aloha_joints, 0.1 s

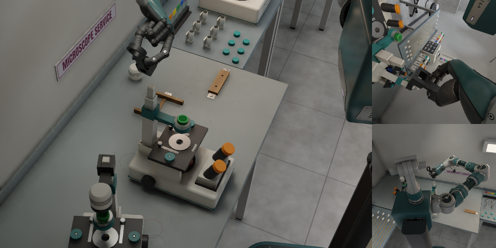R joints 97 51 -109 89 -14 66 8, 532 -57 393, 39 82 -43, -92 40 -7, 17, tips 16 33 123, 23 65 125, 6 64 124, -10 42 56, -22 42 51. Torso joints 827. Base. Camera 385 862 1186, 3 -68 -73, -99 -9 5
[1.696, 0.890, -1.901, 1.548, -0.246, 1.145, 0.137, 0.17, 0.016, 0.033, 0.123, 0.023, 0.065, 0.125, 0.006, 0.064, 0.124, -0.010, 0.042, 0.056, -0.022, 0.042, 0.051, 0.827, 0.000, 0.000, 0.000]

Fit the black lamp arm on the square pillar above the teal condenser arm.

[1.778, 0.818, -1.941, 1.548, -0.343, 1.286, 0.086, 0.02, 0.017, 0.051, 0.117, 0.022, 0.056, 0.122, 0.005, 0.055, 0.121, -0.010, 0.042, 0.056, -0.022, 0.042, 0.052, 0.827, 0.000, 0.000, 0.000]
